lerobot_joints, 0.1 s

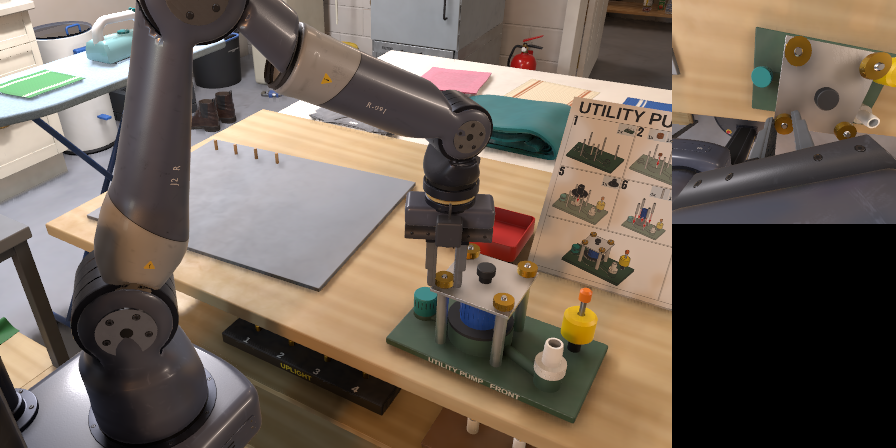R joints 40 26 93 0 62 -64, 374 -267 133, 0 0 -100, 41 -91 0, 24. Torso joints 487. Base. Camera -275 -528 651, 70 47 -53, 54 -84 -4
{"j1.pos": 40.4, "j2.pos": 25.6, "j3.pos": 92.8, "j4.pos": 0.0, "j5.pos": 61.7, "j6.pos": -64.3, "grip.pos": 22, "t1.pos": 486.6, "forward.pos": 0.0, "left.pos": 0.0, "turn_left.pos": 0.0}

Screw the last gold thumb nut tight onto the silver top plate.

{"j1.pos": 40.5, "j2.pos": 25.5, "j3.pos": 93.0, "j4.pos": 0.0, "j5.pos": 61.6, "j6.pos": -33.9, "grip.pos": 0, "t1.pos": 486.6, "forward.pos": -0.1, "left.pos": 0.0, "turn_left.pos": 0.0}
